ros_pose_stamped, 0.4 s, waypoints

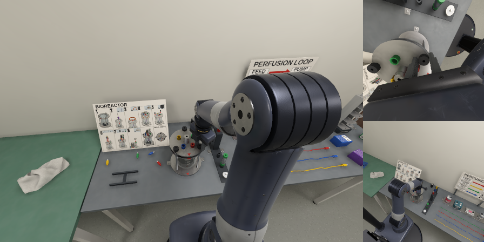R 421 9 208, 0 0 -100, -85 -52 0, 30. Base. Head -7 44. Camera 23 144 763, 72 -8 -69, -11 -99 0
pose: {position: {x: 0.4208, y: 0.0092, z: 0.2084}, orientation: {x: -0.872, y: 0.490, z: 0.000, w: 0.002}}
gripper: {position: 0.0299}
base: {forward: 0.0000, left: 0.0000, turn_left: 0.000}
head: {pan: -0.115, tilt: 0.760}

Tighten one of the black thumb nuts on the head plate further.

pose: {position: {x: 0.4205, y: 0.0092, z: 0.2088}, orientation: {x: -0.872, y: 0.490, z: -0.001, w: 0.002}}
gripper: {position: 0.0187}
base: {forward: 0.0000, left: -0.0001, turn_left: 0.000}
